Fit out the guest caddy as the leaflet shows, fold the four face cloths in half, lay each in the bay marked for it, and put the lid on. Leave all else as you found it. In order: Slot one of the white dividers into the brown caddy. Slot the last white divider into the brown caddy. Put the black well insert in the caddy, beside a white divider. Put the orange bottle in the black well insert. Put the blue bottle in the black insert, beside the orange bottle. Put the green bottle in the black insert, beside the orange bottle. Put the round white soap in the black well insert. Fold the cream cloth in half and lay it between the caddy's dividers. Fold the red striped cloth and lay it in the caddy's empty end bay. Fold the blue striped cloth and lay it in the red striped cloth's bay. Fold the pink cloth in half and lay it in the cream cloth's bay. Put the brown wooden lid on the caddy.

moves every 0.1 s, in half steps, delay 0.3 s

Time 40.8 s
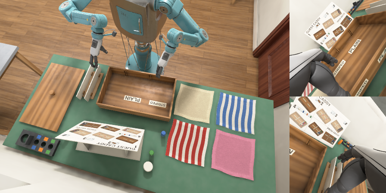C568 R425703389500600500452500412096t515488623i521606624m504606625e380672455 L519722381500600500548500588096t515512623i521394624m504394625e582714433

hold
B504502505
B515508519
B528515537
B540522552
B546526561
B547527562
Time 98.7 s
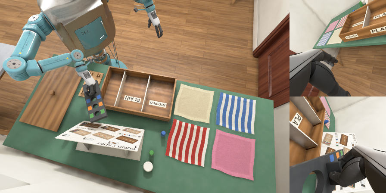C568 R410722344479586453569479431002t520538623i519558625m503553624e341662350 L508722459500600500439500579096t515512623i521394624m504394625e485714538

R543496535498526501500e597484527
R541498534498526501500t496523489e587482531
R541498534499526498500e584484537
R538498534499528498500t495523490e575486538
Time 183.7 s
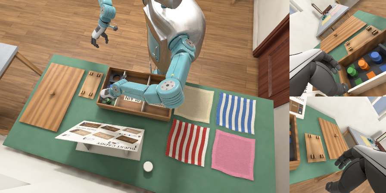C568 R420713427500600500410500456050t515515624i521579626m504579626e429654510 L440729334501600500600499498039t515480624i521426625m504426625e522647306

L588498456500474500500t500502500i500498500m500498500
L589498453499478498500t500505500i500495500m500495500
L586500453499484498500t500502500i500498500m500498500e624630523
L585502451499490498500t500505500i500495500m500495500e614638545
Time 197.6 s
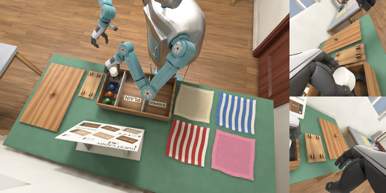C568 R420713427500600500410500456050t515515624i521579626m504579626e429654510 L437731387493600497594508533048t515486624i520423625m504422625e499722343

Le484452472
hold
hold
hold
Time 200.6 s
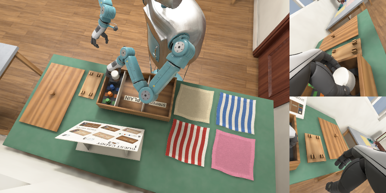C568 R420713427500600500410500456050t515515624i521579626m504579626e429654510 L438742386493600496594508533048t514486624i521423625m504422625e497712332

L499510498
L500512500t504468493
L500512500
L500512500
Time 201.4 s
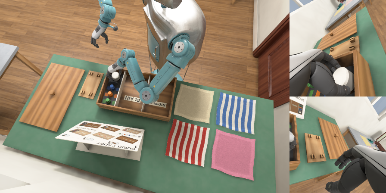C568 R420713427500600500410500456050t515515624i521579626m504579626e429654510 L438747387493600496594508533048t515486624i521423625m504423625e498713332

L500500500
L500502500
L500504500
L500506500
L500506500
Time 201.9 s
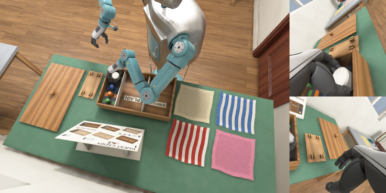C568 R420713427500600500410500456050t515515624i521579626m504579626e429654510 L438748387493600496594508533048t515486624i521423625m504423625e499714332

L500506500
L500506500
L500508500
L500508500
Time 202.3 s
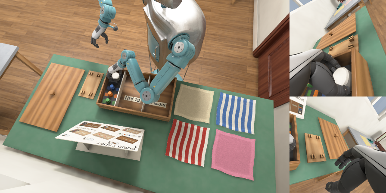C568 R420713427500600500410500456050t515515624i521579626m504579626e429654510 L438749387493600496594508533048t515486624i521423625m504423625e499714332

L500506500
L500506500
L500506500
L500506500
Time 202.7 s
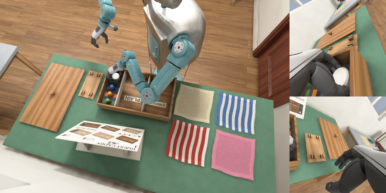C568 R420713427500600500410500456050t515515624i521579626m504579626e429654510 L437751387493600496594508533048t515486624i521423625m504423625e500715333

L500504500
L500506500
L500506500
L500506500
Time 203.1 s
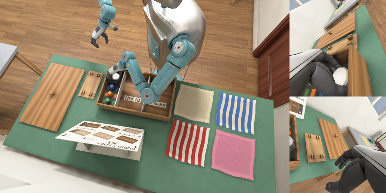C568 R420713427500600500410500456050t515515624i521579626m504579626e429654510 L438752387493600496594508533048t515486624i521423625m504423625e500715333

L500506500
L500506500
L502506499
L502510499
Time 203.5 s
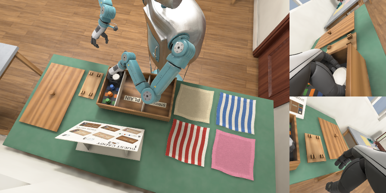C568 R420713427500600500410500456050t515515624i521579626m504579626e429654510 L438754387493600496594508533048t515486624i521423625m504423625e500716333

L500500500
hold
hold
hold
hold
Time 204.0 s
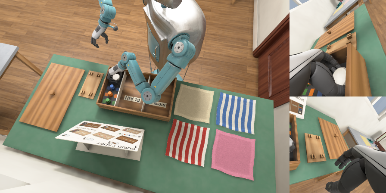C568 R420713427500600500410500456050t515515624i521579626m504579626e429654510 L438754387493600496594507533048t515486624i521423626m504423625e501716333

hold
Lt501481497i499513498m501507499
Lt500497500i500502500m500501500
Lt500501500i500499500m500499500
Lt500501500i500498500m500499500
Lt500502500i500498500m500498500
Lt500502500i500498500m500498500
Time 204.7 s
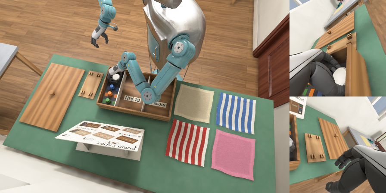C568 R420713427500600500410500456050t515515624i521579626m504579626e429654510 L437754387493600496594508533049t515487624i521422626m504422626e501716333

Lt500505500i500496500m500495500
Lt500504500
Li500498500m500498500
hold
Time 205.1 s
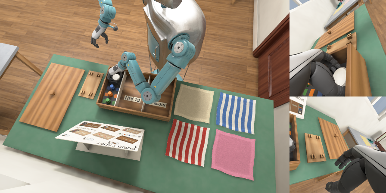C568 R420713427500600500410500456050t515515624i521579626m504579626e429654510 L437754387493600496594508533054t515489624i521419626m504419626e501716333

Lt500501500
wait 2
L502494499t500500499
R501502497 L502486499
R501504495 L499476498t500499500
R503506494t500501500i500499500m500499500 L498470501
R503506494 L498466501
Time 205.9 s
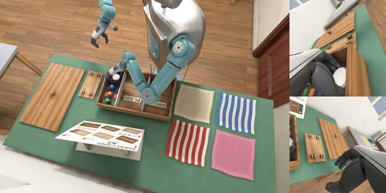C568 R420713427500600500410500456050t515515624i521579626m504579626e429654510 L438753387493600496594508533060t515491624i521416626m504416626e501716333

R504506495 L500464500
R505508493 L500462500
R506510490t500501500m500499500 L501462502
R506510487 L499462498
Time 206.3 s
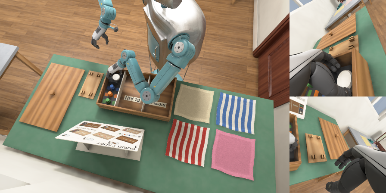C568 R420714426500600500410500456049t515515624i521578626m504579626e429654509 L438748387493600496594508533059t515490624i521416626m504416626e499714333

R506512487i500499500 L502462496
R508514486 L505464488499502498500t500495500i500502500m500502500e493478488
R510518485500496500500t500502500i500498500m500498500 L509470479499504498500t500498500m500503500
R513524479499494503500t500504500i500497500 L514474464501508497500t500496500m500502500
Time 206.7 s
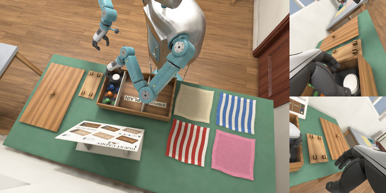C568 R421716424500600500410500456047t515516624i521578626m504578626e428655506 L438740386493600496594508533059t515490624i521416626m504416626e497712333

R516530472499492503500t500502500m500498500 L520476454502510496500t500488499i500508499m500505499
R518534467499490503500t500504500i500497500m500498500 L520478447504512495500t500496500i500504500m500505500
R518536467498490501500t501507499i500495499m500497499 L520482447504512495500t500496500i500505500m500505500
R516532472498492501500t500501500i500499500m500499500 L518484455502510496500m500501500
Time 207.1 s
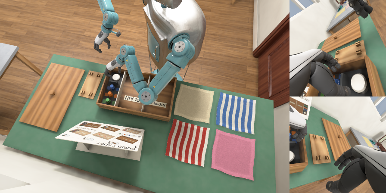C568 R423720421499600500411499454044t515517624i521576626m504576626e426657502 L439733382494600496595507530054t515488624i521418626m504419626e498708328

R511524480i500501500 L514488469501508497500t500490499i500507499m500503499
R507514489e498502485 L509494483t500499500i500502500m500501500
R502504496498498501500t500498500 Lt500491499i500507499m500505499
Lt500504500i500498500m500501500
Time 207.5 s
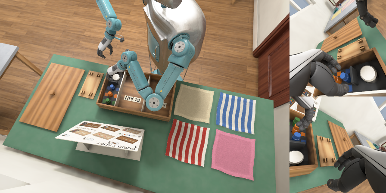C568 R427727414498600499414498449035t516523624i521572625m504574625e425661495 L444729372496600499597504522043t515482624i521424626m504424625e507704318

R500500500500500500500 Li500498500
hold
hold
B499501502
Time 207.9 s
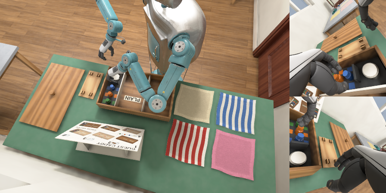C568 R428728413498600498415497447040t515520624i521574625m504574625e425662493 L445728370497600499598503520032t515475624i521429625m504427625e509703316

B496503510
B492506520
B487510531
B482513540
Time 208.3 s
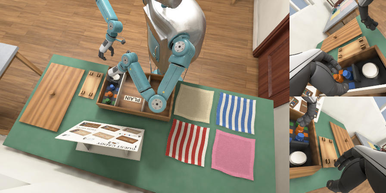C568 R428728412498600498415497447040t515519624i521574625m504574625e425662493 L445728370497600499598503521039t515480624i521426625m504426625e510703316

B478516549
B475518558
B472519565
B469521570
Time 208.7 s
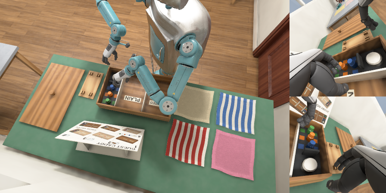C568 R437728401498600498420497440040t515519624i521574625m504574625e427662481 L458728360497600499596503529039t515480624i521426625m504426625e526703313

B467522574
B466523577
B466524579
B466524579
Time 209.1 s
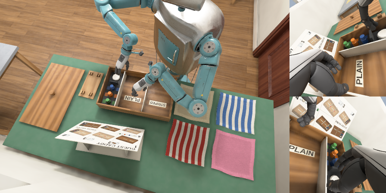C568 R460728380498600498433498426040t515519624i521574625m504574625e435662456 L488728343497600499588503547039t515480624i521426625m504426625e565703310

B466523578
B467522575
L498498501 B469521571
B471519565
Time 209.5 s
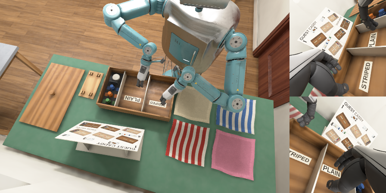C568 R494728359499600498452498412040t515519624i521574625m504574625e451662428 L530728331498600498575503566039t515480624i521426625m504426625e612703317

B475517558
B479515550
B482513541
B486510532
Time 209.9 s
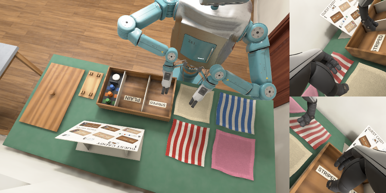C568 R528728349499600498472497404040t515519624i521574625m504574625e471662406 L569728329498600498559503581039t515480624i521426625m504426625e653703333

B491507522
B496504511
hold
hold
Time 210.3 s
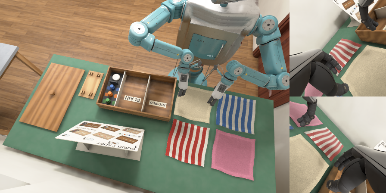C568 R549728346500600497485497401040t515519624i521574625m504574625e486662396 L593728332498600497548503588039t515480624i521426625m504426625e675703346

hold
hold
R500502500 L500502500
R502514499 L502514499
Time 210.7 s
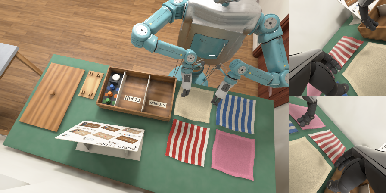C568 R552728346500600497487497401040t515519624i521574625m504574625e488662394 L596728332499600497546503589039t515480624i521426625m504426625e678703348

R503530498 L504532500
R504550495500498500500 L506550499500498500500
R504562495 L506562499
R504568495500498500500e510538490 L506568499
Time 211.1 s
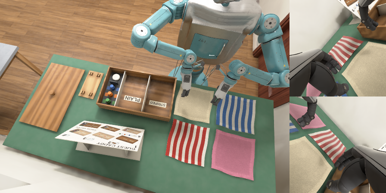C568 R552730346500600497487497401040t515519624i521574625m504574625e488663394 L596730332499600497546503589039t515480624i521426625m504426625e678703349

R507566496500498500500 L508566498
R505558497 L505560497500498500500
R503550498500498500500 L502552499
R499544498 L500544500
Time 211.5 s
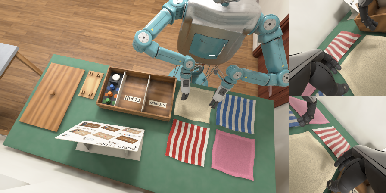C568 R553743345500600498488498401040t515519624i521574625m504574625e490670392 L598743332499600497545503589039t515480624i521426625m504426625e682708353

R500540500 L500538500
R500536500 L501536502
R500534500e508518498 L500536500e503506505
R500530500e508514498 L500530500
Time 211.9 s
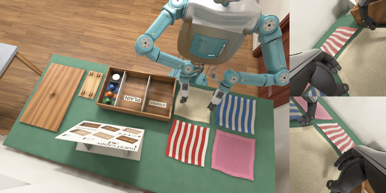C568 R554753344500600498489498401040t515519624i521574625m504574625e492677391 L598753331499600497544503590039t515480624i521426625m504426625e683712356

R500522500e506512499 L500522500
R500512500
L500504500
hold
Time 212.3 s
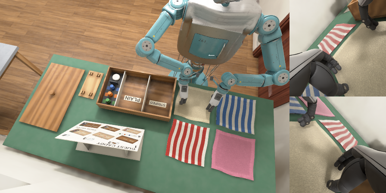C568 R554760344500600498489498401040t515519624i521574625m504574625e493681391 L598760331499600497544503590039t515480624i521426625m504426625e684713358

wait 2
R500502500 L500500500
R500504500 L500504500
R500506500 L500506500
R500506500 L500506500
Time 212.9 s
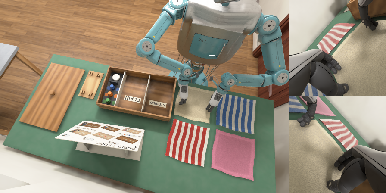C568 R554761345500600498489498401040t515519624i521574625m504574625e493682391 L598761332499600497544503590039t515480624i521426625m504426625e684714358

R500506500 L500506500
L500506500
R500506500 L500506500
L500506500
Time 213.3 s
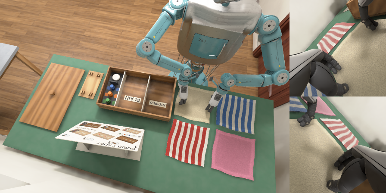C568 R554762345500600498489498401040t515519624i521574625m504574625e493683391 L598762332499600497544503590039t515480624i521426625m504426625e684714359

Lt500501501
hold
Rt500503500i500498500m500499500 Lt500497500i500502500
Rt501509499i500494499m500497499 Lt501489498i500507499m500503499
Rt501515497i500490498m500494498 Lt502481496i499512498m500506499
Rt501516497i500490498 Lt502480496i499512498m500507499
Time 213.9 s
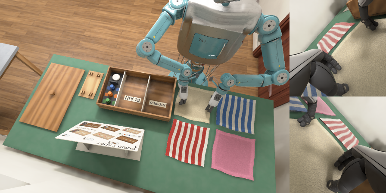C568 R554762344500600498489498401040t515519624i521574625m504574625e493683391 L598762331499600497544503590039t515480624i521426625m504426625e683714359

Rt502520495i500488497m500492498 L499504498t502477494i499512497m500508499
Rt501512497i500492498m500494499 Lt501489497i500508498m500506499
R500504500t500504499i500496499m500496500 L501504502t500498500i500503500
Rt499497502i500501501 Lt499506503i500499501m500502501
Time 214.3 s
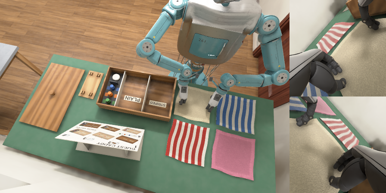C568 R554763344500600498489498401020t516532622i521565624m504569624e493684391 L598763331499600497544503590015t516464621i520437624m504431624e683714359

R500504500t499494503i500502502m500500501 Lt499507503i500498501
Rt499493503i500503502 L501504502t499507503
Rm500500501 L501506502t499506502i501497502
R499506503t499494502
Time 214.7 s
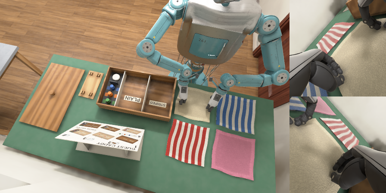C568 R554763344500600497489497401009t516539621i521560623m504565623e494684391 L598763331499600497544503590007t517460621i520440623m504435624e683715359

Rt499494502i500503501m500500501 Lt499505501
Rt499492502i500505501m500502501 Lt499508502i500495501m500499501
Rt499489502i500507501m500504501 Lt499510502i500493501m500497501
Rt499489502i500507501 Lt499510502i500492501m500496501
Rt499488502i500507501m500505501 Lt499511502i500492501
R498506501t499487502i500506501 L500506500t499512502i500493501m500496501
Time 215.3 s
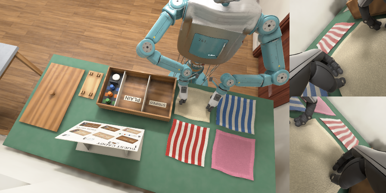C568 R554763344500600497489497401012t516536622i521562624m504564624e493684391 L598763331499600497544504590013t516465623i521439624m504435625e683715359

Rt499486502i501506501m500504501 L500504500t499512502i501493501m500495501
Rt499486502m500504501 Lt500513502
R499506503t499495502i500503501m500502501 Lt500510501i501498501m500498501
Rt500503500i500497500m500499500 Lt500505501i500498501m500498501
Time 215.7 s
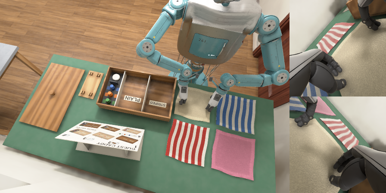C568 R554763344500600497489497401021t516531623i521567625m504567625e493684391 L598762331499600497544503590021t515469623i521433625m504434625e683715359

R499506503t501513497i499492498m500496499 Lt500496500i499503500m500501500
Rt502519494i499487496m500493498 Lt501489498i499507498m500503499
R500504500t501517495i500489497 Lt501484496i499510497m500505498
Rt501508498i500495499m500496499 Lt501487497
R500504500t500504499i500496499m500496499 L502506499t502485495i500509498m500506499
